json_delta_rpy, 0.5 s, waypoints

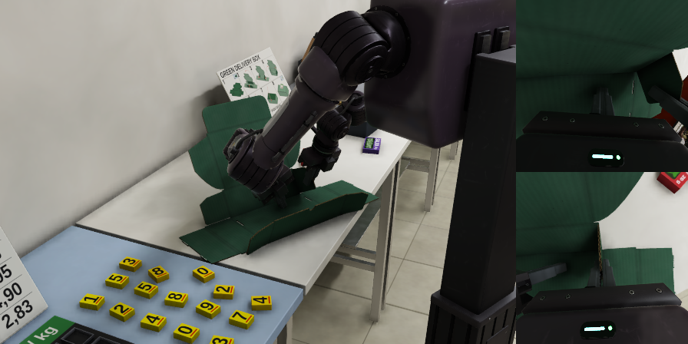R 496 -102 59, 40 0 -92, -1 -100 -1, 3. L 497 -1 16, 15 -49 -86, -10 -87 48, 0. Base. Camera -627 982 783, 71 -57 -41, -62 -78 0

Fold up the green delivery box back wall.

{"right": {"position": {"x": -27.1, "y": -0.8, "z": -35.9}, "rotation": {"roll": -0.5, "pitch": -8.1, "yaw": 0.5}, "grip": 0.04}, "left": {"position": {"x": -2.6, "y": 0.9, "z": -21.0}, "rotation": {"roll": 1.6, "pitch": 0.5, "yaw": 0.6}}, "base": {"forward": 0.0, "left": 0.1, "turn_left": 0.1}}
